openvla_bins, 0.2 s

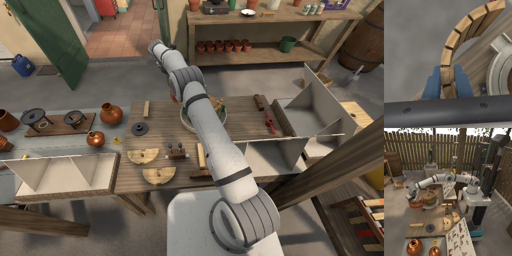R -109 -320 986, 24 23 94, 84 43 -32, 19. Base. Head -5 53. Camera 819, 0 -60 -80

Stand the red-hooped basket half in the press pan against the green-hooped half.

159 130 122 128 153 163 1 128 128 128 128 128
